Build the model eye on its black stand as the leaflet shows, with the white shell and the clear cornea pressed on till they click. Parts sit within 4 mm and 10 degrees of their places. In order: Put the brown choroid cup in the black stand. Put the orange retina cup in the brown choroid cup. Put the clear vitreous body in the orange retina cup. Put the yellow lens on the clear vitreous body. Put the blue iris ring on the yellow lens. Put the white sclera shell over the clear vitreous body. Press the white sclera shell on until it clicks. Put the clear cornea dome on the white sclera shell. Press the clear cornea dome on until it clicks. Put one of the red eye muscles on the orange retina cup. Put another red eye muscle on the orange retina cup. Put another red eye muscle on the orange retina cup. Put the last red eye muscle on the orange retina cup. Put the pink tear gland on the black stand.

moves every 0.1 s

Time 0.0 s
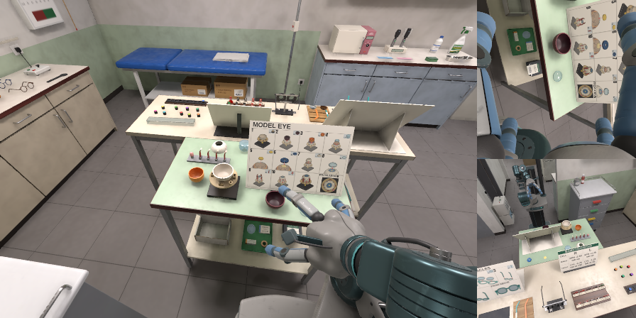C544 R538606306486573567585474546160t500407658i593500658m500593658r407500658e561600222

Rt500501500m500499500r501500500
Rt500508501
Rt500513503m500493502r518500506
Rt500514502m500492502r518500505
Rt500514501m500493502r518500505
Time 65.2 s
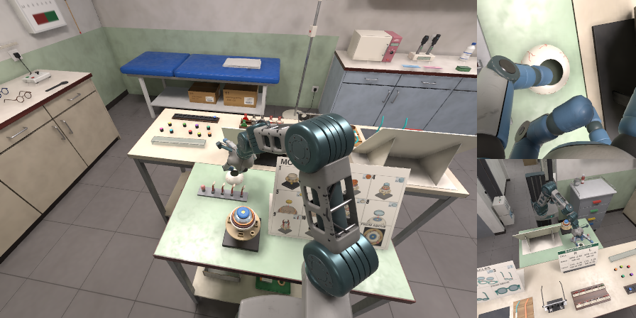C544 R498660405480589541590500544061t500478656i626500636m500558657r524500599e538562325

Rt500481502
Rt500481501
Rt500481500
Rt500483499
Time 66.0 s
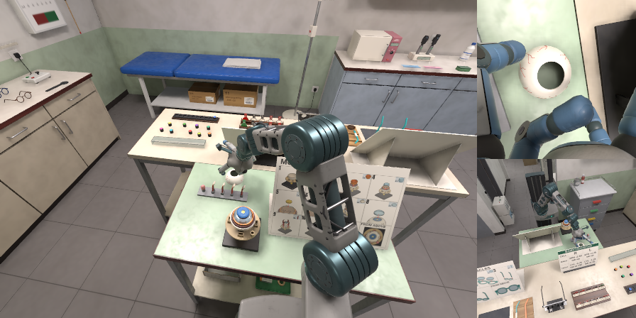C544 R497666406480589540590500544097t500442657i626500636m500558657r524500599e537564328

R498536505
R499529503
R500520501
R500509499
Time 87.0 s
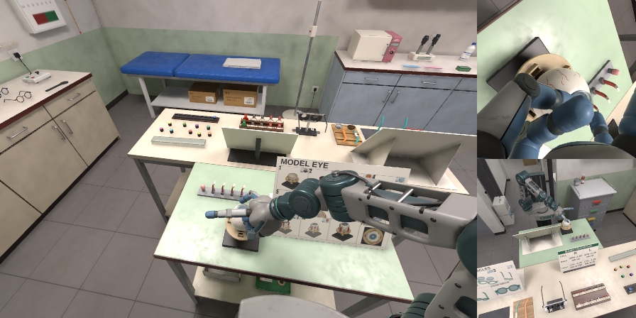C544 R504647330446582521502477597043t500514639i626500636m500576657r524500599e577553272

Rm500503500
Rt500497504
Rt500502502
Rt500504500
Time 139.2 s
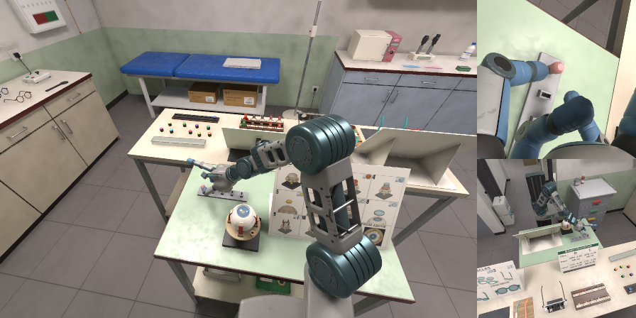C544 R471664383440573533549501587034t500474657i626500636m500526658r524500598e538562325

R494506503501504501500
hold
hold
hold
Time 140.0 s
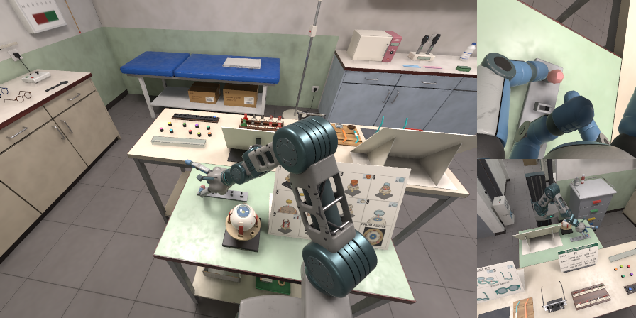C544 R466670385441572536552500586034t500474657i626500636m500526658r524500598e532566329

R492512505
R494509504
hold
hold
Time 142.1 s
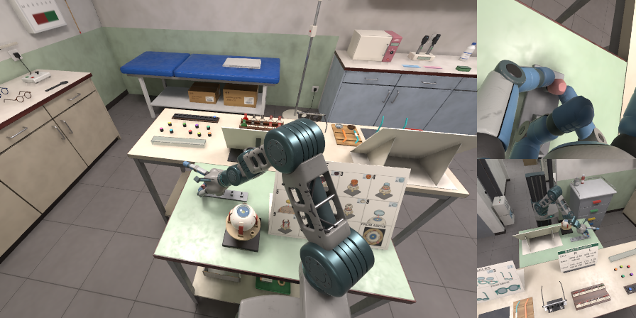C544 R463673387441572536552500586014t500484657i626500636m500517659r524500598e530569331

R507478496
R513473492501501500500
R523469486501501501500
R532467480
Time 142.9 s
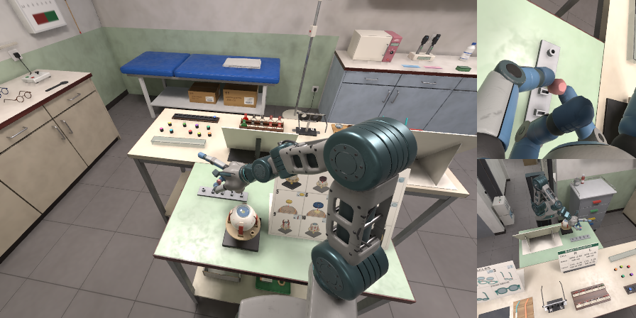C544 R485649373441570540555500583014t500484657i626500636m500517659r524500598e552553306

R538473468499505499500e546492448
R538474466499506499500e547496447
R536476464499507499500e547499446
R534479461499507499500e548502448
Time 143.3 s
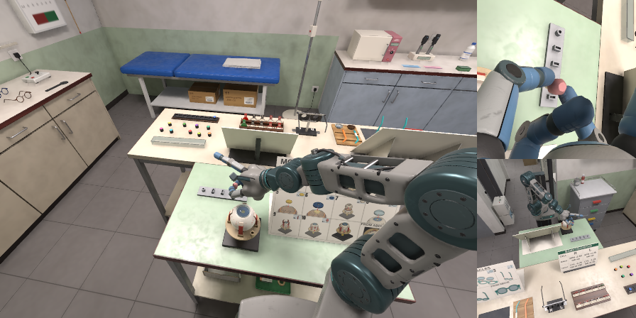C544 R500638359445571545562499578014t500484657i626500636m500517659r524500598e572550283

R534483459499508499500e548504452
R532488457499508499500e546505456
R525500457499507499500e536503466
R519512459500505500500e520498473
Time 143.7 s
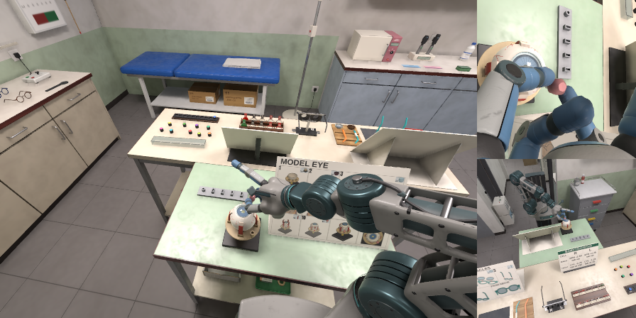C544 R513633342451571550571499571014t500484657i626500636m500517659r524500598e590552265

R510526463500503501500e498494479
R501536468501501501500e477495486
R496537477501500501500e470499495
R495529486501500501500e474502502
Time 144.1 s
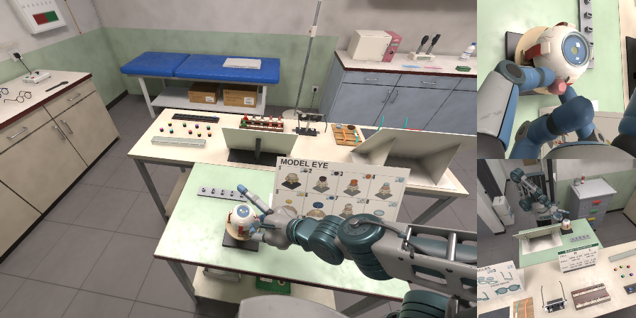C544 R515646329452570553573498568014t500484657i626500636m500517659r524500598e585550259

R497517494e485502504
R499507498e494501502
hold
hold
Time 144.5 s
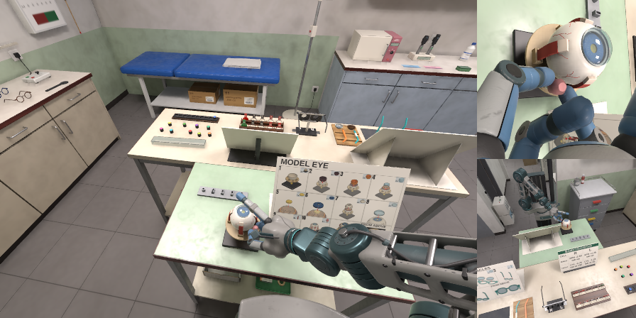C544 R515651327452570553573499568014t500484657i626500636m500517659r524500598e580551260

R499501501500499500500
R499503501
R498504502500500499500
R498505502
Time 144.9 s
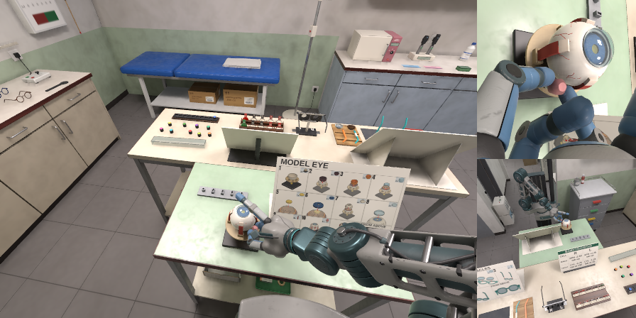C544 R514652327452570553573498569014t500484657i626500636m500517659r524500598e579551261

R497505502501500499500
R498505503501500499500e496501509
R498505502e497501510
R499505502500500499500e496501507
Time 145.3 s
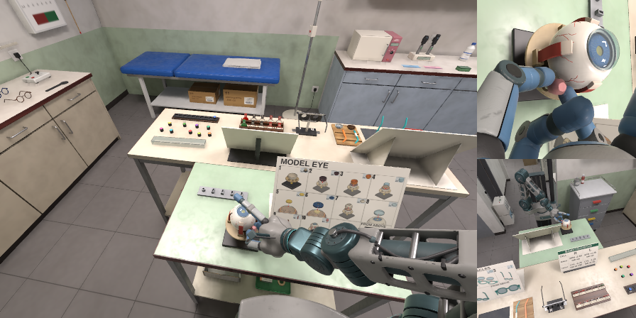C544 R513654328453570553573497569013t500484657i626500636m500516658r524500598e577551264

R499505501t500501500m500496499
R499505501m500494498
R499506501m500492497
R499506500t500504499m500490496
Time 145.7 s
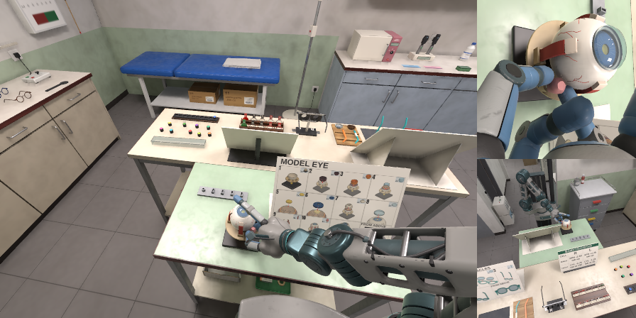C544 R513656329453570553573496569015t500482659i626500636m500516659r524500598e575552266

Rt500506497m500490495
R500502500t500508496
hold
hold
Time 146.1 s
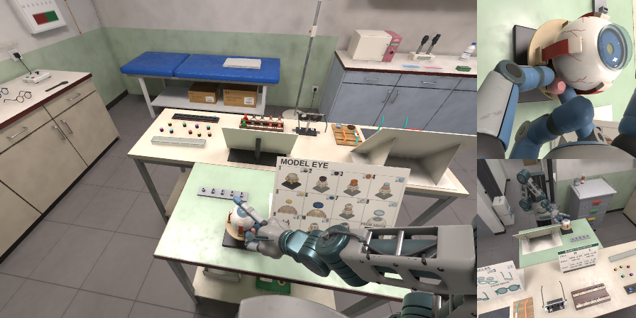C544 R513657328453570553573496569014t500483658i626500636m500516658r524500598e574552267

hold
hold
Rt500494499m500505500
hold
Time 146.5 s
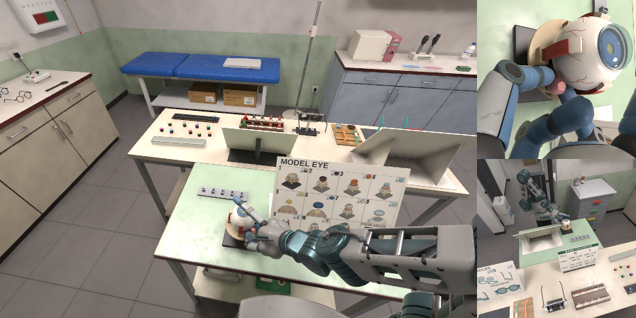C544 R513657328453570553573496569015t500482657i626500636m500516658r524500598e574552267

Rt500494499
Rt500494500m500504500
Rt500497501m500504500
Rt500499501m500503499
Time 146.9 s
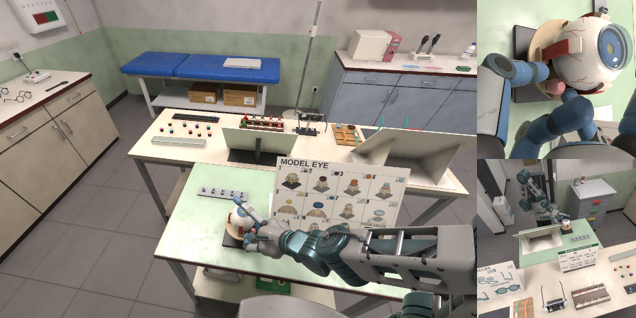C544 R513657328453570553573496569029t500474657i626500636m500522658r524500598e574552267

Rt500501500
Rt500501500
Rt500501500m500501500
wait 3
R501493498499500498500
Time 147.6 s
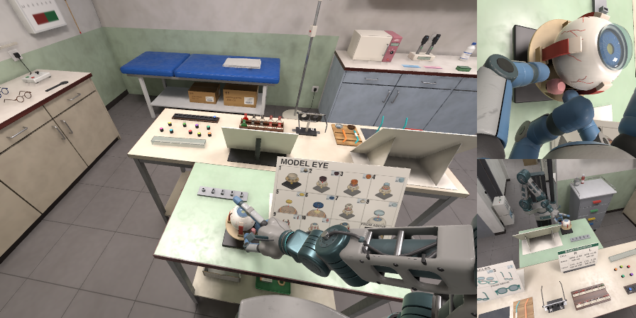C544 R513657328453570553573496569029t500476657i626500636m500524658r524500598e574552267

R503485496497500496500
R505475494495501494500
R506468494493501493500
R507457493491501492500
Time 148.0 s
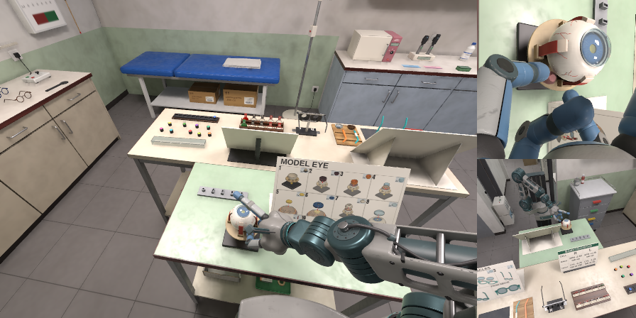C544 R515646326460578548573495569029t500476657i626500636m500524658r524500598e583551260

R508449491490501491500
R509447490490500491500e527502493
R509450490492500492500e525504506
R507460494494501494500e519505511
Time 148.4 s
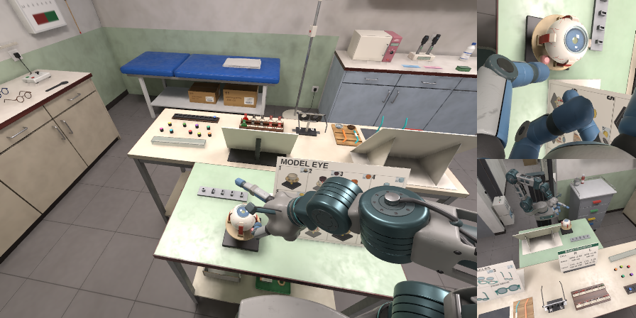C544 R519627322468587539572496569029t500476657i626500636m500524658r524500598e596551256

R505472495e511504507
R503486497
R501495499499500499500
hold
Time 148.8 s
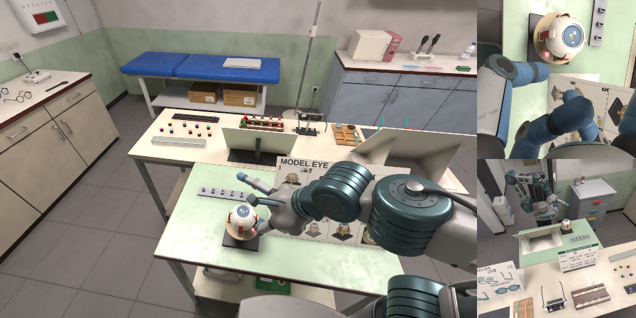C544 R521619320471589536573496569029t500476657i626500636m500524658r524500598e599552257

hold
Rt500486500i467500520m500517500r488500526
Rt500473500i433500522m500527500r441500557
Rt500466500i448500517m500535500r421500554
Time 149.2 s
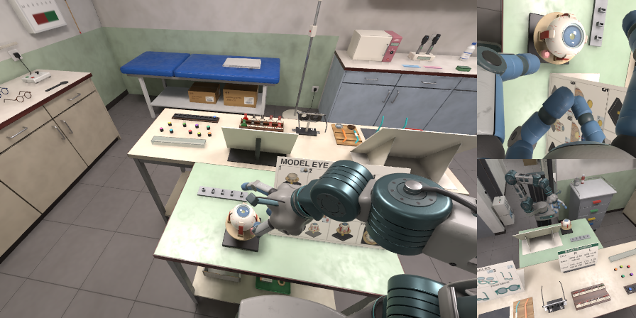C544 R520620320471589536573496569068t500456658i583500657m500543658r496500640e598552257

Rt500461499i483500503m500540499r416500532
Rt500463500i514500499m500541499r431500508
Rt500471500i516500501m500528500r453500500
Rt500485500
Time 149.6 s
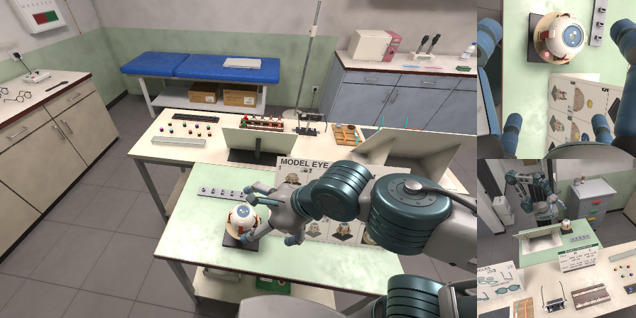C544 R520620320471589536573496569156t500411658i587500658m500586658r413500659e598552257

Rt500494500i508500500m500509500
Rt500497499i506500499m500506499
hold
hold
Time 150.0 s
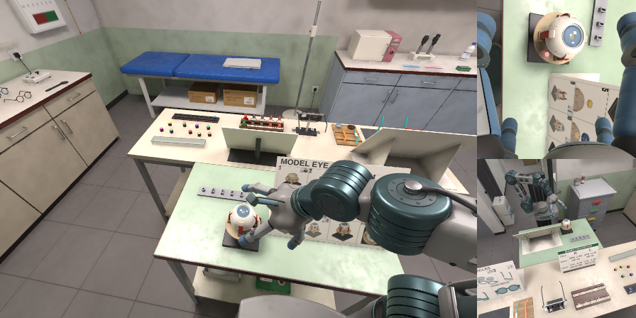C544 R521620320471589536573496569160t500407657i593500658m500593658r407500658e598552257

hold
hold
hold
hold
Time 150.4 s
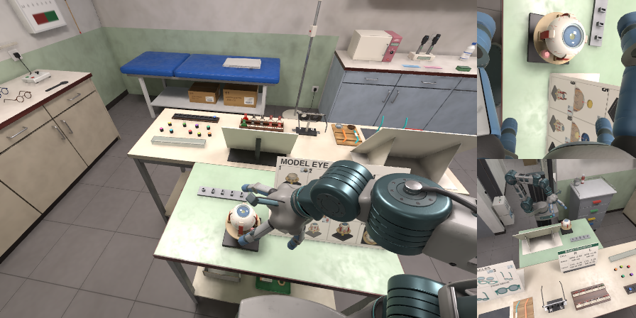C544 R520620320471589536573496569160t500407657i593500658m500593657r406500658e598552257

hold
hold
hold
hold
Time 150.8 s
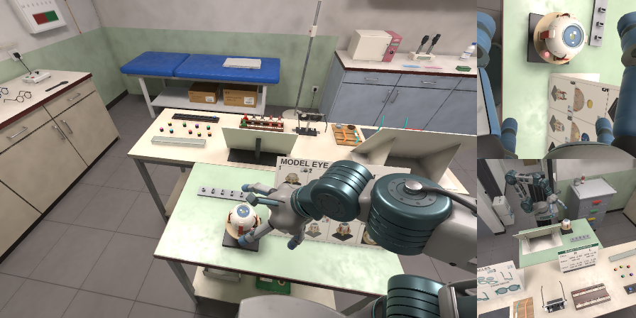C544 R521620320471589536573496569160t500407657i593500658m500593657r406500658e598552257

done
